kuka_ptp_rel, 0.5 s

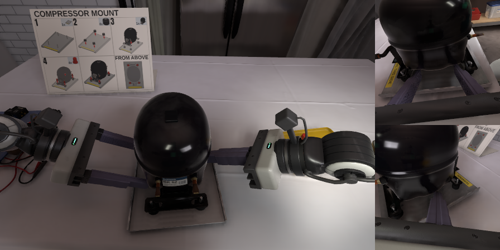R joints 92 60 -109 130 -112 19 21, 423 -28 807, 33 78 -53, 88 -45 -11, 0. L joints 34 73 -43 124 -65 47 -52, 390 120 808, 16 -84 -53, -98 -18 -1, 86. Torso joints 196. Base. Head 3 44. Camera 156 5 1168, 72 4 -69, 6 -100 0

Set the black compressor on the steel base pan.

R: PTP_REL {A1 -0.66, A2 -0.26, A3 -0.37, A4 -0.67, A5 -0.20, A6 0.35, A7 -0.47}
L: PTP_REL {A1 -0.78, A2 -0.01, A3 -0.60, A4 -0.46, A5 -0.77, A6 -0.35, A7 -0.57}
L: GRIP(85.9)
